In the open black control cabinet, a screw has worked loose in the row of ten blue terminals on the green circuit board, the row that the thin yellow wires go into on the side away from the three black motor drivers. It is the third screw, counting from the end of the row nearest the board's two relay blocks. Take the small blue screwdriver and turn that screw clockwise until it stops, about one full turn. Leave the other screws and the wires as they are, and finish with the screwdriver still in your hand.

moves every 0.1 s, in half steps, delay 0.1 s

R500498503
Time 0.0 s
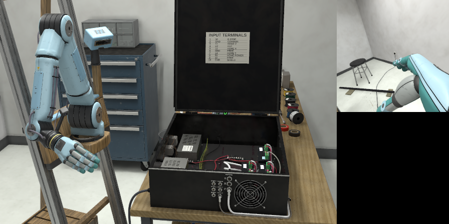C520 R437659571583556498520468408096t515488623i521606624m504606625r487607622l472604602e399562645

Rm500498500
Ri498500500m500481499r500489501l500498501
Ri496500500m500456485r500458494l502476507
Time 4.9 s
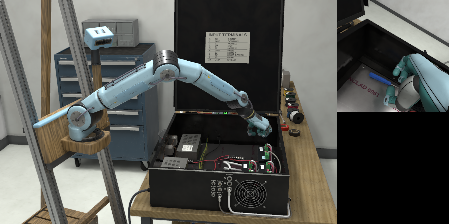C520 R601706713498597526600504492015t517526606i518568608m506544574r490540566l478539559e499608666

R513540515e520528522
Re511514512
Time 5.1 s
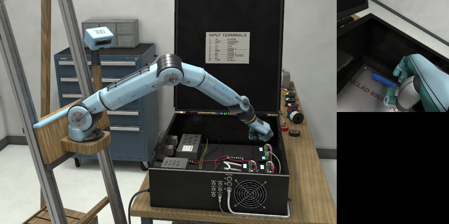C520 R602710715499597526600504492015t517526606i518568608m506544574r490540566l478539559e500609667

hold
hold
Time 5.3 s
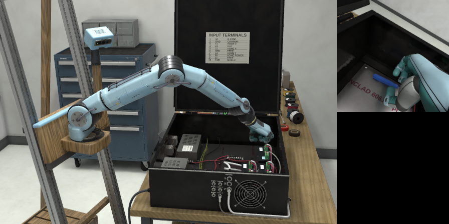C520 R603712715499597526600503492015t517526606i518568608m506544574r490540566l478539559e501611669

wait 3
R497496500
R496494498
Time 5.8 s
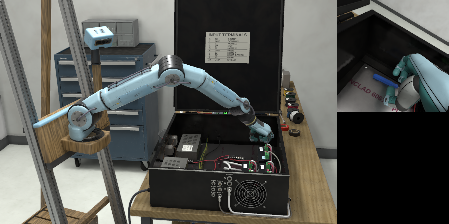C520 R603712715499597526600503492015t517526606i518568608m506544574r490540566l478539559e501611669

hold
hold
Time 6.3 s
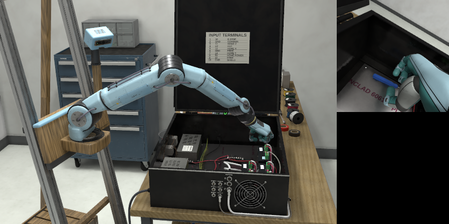C520 R602711715499597526600503492015t517526606i518568608m506544574r490540566l478539559e501611668

R513528530
R520542540
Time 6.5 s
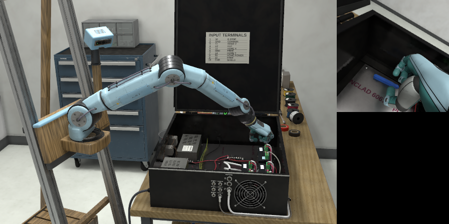C520 R603714717499597526600503492015t517526606i518568608m506544574r490540566l478539559e502613670

R523548543502500499500
R519546538
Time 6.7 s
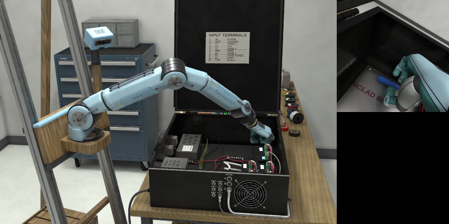C520 R606718721499597526600503492015t517526606i518568608m506544574r490540566l478539559e505617673

R514542527
R508536514
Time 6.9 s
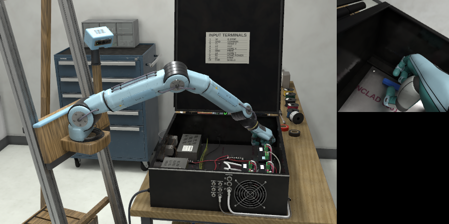C520 R607722723499596526600503492015t517526606i518568608m506544574r490540566l478539559e506620676

R504530509500500500500
R500524503
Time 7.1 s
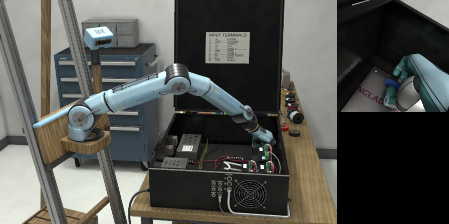C520 R608724724499596526600503492015t517526606i518568608m506544574r490540566l478539559e507622677

R500518500
R497514500
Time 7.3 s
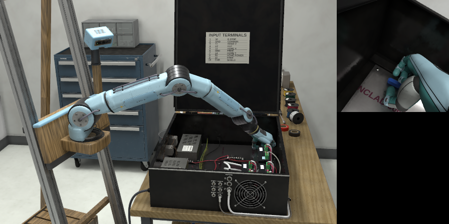C520 R608727724499596526600503492015t517526606i518568608m506544574r490540566l478539559e508624678

R498512501
R498508501
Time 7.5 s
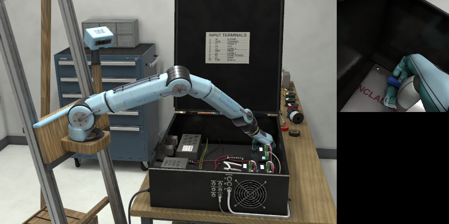C520 R608728724499597526600503492015t517526606i518568608m506544574r490540566l478539559e508624678

hold
hold
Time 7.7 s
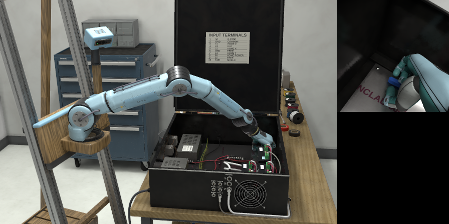C520 R608728724499597526600503492014t517526606i518567607m506543573r490540566l478539559e508624678

Ri499501501m501500502
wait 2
R496502501t500503501i500497501
R496500501t500505500i500496500m499500501
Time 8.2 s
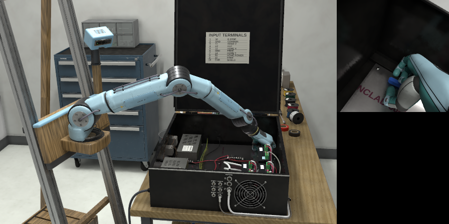C520 R608728724499597526600503492014t517527606i517567607m507543573r490540566l478539559e508624679

Ri500495500
Ri500495500
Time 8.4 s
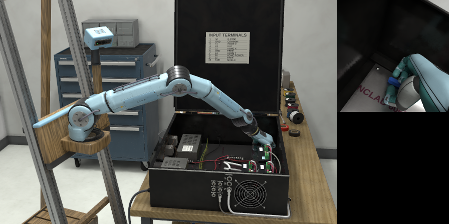C520 R608728724499597526600503492009t517530606i518564607m506543573r490540566l478539559e508624679

Rt500502500i500495500
Ri500495500
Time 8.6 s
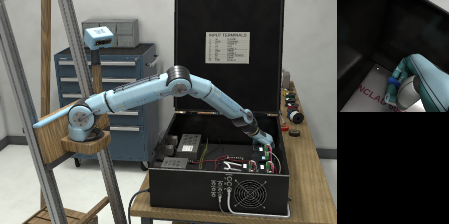C520 R608728724499597526600503492006t517531606i518561608m506543573r490540566l478539559e508624679

Rt500502500i500495500
Rt500499499i500499499
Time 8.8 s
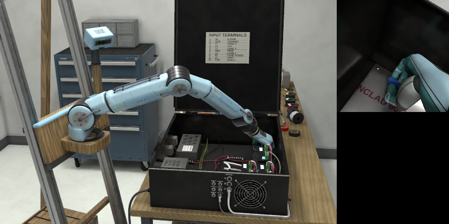C520 R608728724499597526600503492005t517532606i518560608m506543573r490540566l478539559e508624679

Rt501502498i501498498m500500499r500500498l501501499
Rt501505497i501496497m500500497r500500497l501501497
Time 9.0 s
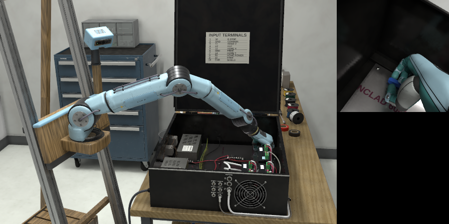C520 R608728724499597526600503492005t517531606i518560607m506543573r490540565l479539559e508624679

Rt501505498m500500497r500500497
Rt500505499i500494499m500500497r500500497l501500498
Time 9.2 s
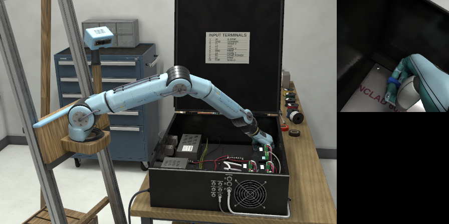C520 R608728724499597526600503492003t518533605i519559607m506543571r490540563l479540557e508624679

Ri501494498m500500497r500500497l500500498
Rm500500497r500500497l500500498
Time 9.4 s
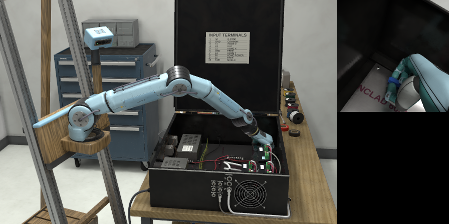C520 R608728724499597526600503492003t518533606i518559607m506543569r490540561l479540556e508624678

R493500500500496500500t501508496i502492496m500500497r500500497l500500498
R483498500500486500500t501510495i502490495m500500497r500500497l500501498
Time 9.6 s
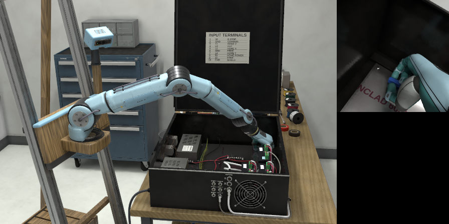C520 R607728724499597526600503492003t518533606i519559607m506543567r490540560l479540554e508624678

R467496501500474500500t501511495i502489495m500500497r500501498l500501498
R452496502500462500500i501489495m500501498r500501498l500501498
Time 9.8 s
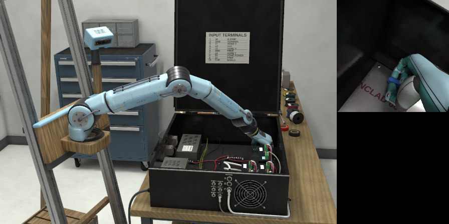C520 R605728724497597526600504499002t518534606i520558607m506543565r491540558l479541553e508624675

R442496501500456500500m500501498
R440498501502452499500
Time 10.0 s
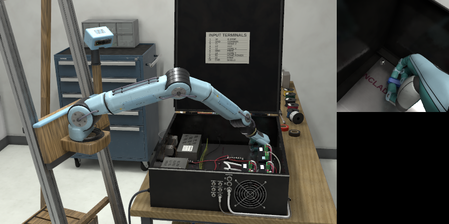C520 R601728725494597525599504511002t517534606i519558607m506544564r491541557l478541552e507625667

R438498502502450499500m500501499r499501499l500501499
R438498502503450500500
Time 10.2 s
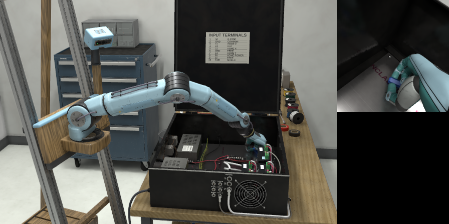C520 R595728725490597524597503525002t517534606i519558607m506544563r490541557l478541551e506628658

R441496502501454502500
R450496501500462500500i502490496r500502499
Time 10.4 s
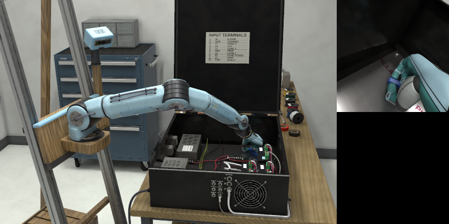C520 R590728725487596523592503539003t517534606i519558607m506545563r490542556l478542551e505633650

R464496501500474500500t501506497i501495498r500501500
Rt500500499i500499500r500499500
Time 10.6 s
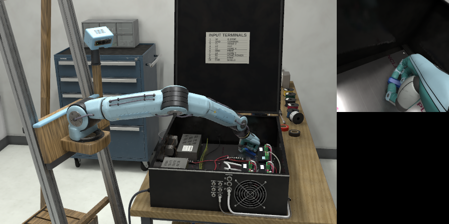C520 R587728725485597521588503547003t517534606i519558607m506545563r490543556l478542551e504636646

Rt500499500i499500500
Ri500500499
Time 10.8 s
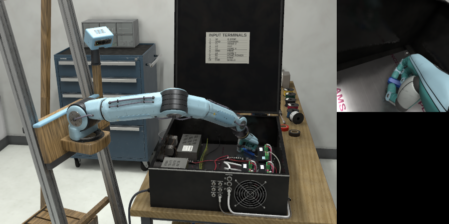C520 R586728725484597521587503549004t517533607i518559608m506545563r490541556l478542551e503637645

R498496501496500498500t500499499i500500499
R498496501491500494500t500499499i500501499e500474517
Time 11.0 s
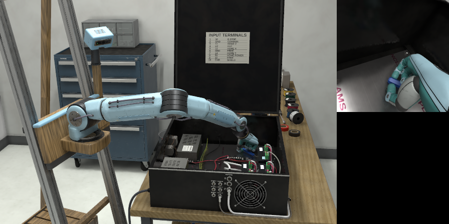C520 R586728725485597521587504549005t517532607i518559607m506545563r490541556l478542551e503636645

R497496502480500489500t500495500i499505500m500500501r500500501l500500501
R498496501470500485500t500493500i499508500m500499505r500499504l500499501
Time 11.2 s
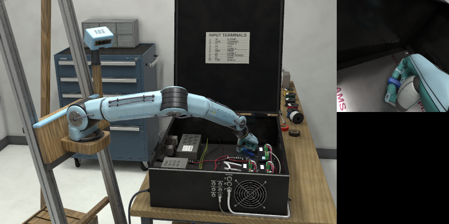C520 R586728724487598516587503549008t517530606i518561607m506545563r490541556l478542551e504633647

R496496505462500480500i499507501m500498507r500499503l501498505
R498496501460500477500t500499500i500503501m500499508r500499506l500499503e495386650
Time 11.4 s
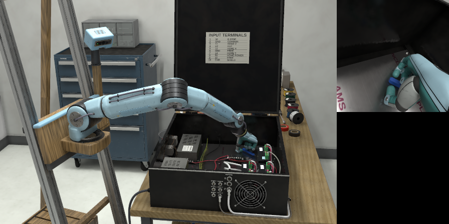C520 R586728725492600506587504548015t517525606i517567607m506544567r490540559l478541553e504624657

R498496501462500478500t500505500i500496501m500500507r500500507l501498507
R499498498467500481500t500505500e486428641
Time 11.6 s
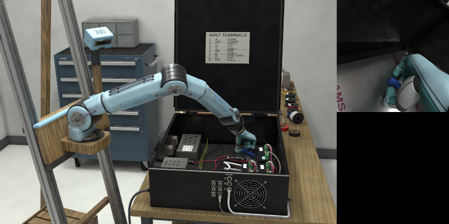C520 R586728724497600497588504548014t517526606i518567607m506543571r490540562l478540555e503619663

R499500498475500486500t500504500i500496501
Rt500503500i500495500
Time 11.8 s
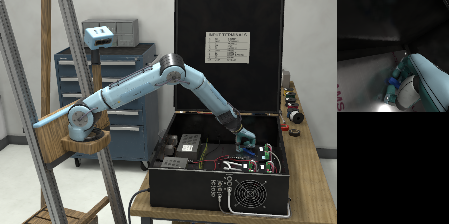C520 R586728724504599487588503548009t517530606i518563607m506543574r490540566l479539559e502610680

hold
Rt500502500i500495500
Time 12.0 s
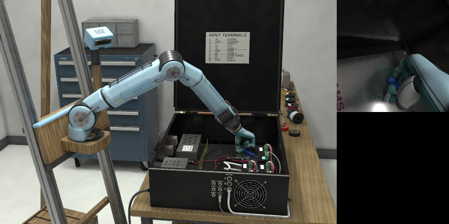C520 R587728723506599484588503548006t517531606i518560607m506543574r490540566l479539560e501609683

Rt500499500i500500501
Rt501503498i501497498m500500499r500500499l500501499
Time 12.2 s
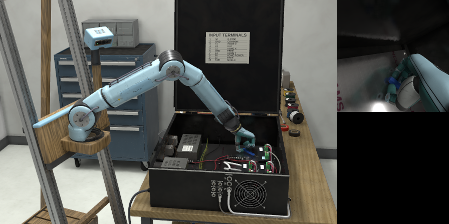C520 R587728724506599484588503548005t517531607i518560608m506543574r490540566l479539560e501609683

Rt501507496i501493496m500500497r500500497l500500497
Rt501510495i502490495l501500497
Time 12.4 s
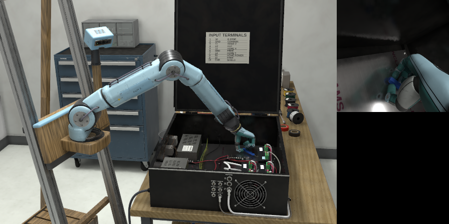C520 R586728724506599484588503548004t518533605i518559606m506543573r490540565l479539558e501609683

Rm500500497r500500497l501501497
Rt501510496i502490496m500500497r500500497l501501497
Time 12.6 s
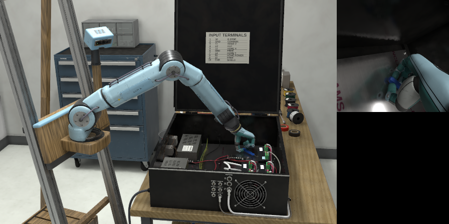C520 R586728724505599484588503548003t518533605i519558606m506544571r490540563l479539556e501609683

Rm500500497r500500497
Rm500500497r500500497l500500498
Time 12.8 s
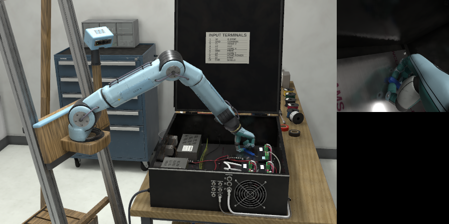C520 R586728723506599484588503548002t518534606i519558607m506544569r490540561l479540555e501609683

Rm500500497r500500497l500500498
hold
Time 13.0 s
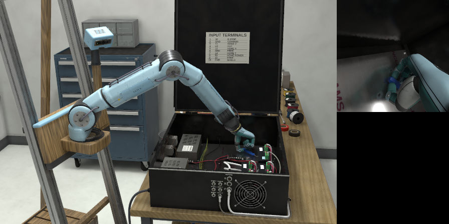C520 R586728723505599484588503548002t518534606i519558607m506544567r490540559l479540553e501609683

R498498501t501509496m500500497r500501498l500501498
R497480502500500497500t501507497i501492497m500500497
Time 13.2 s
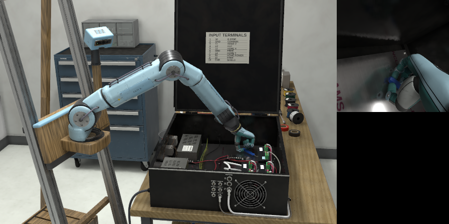C520 R586728723505599484588503548002t518534606i519558607m506544566r490540558l479540552e501609683

R496458501504500495500t501506497i501493497m500501498r500501498
R494432502512502499500t500505497i500494497m500501498r499501499l500501499e476464463
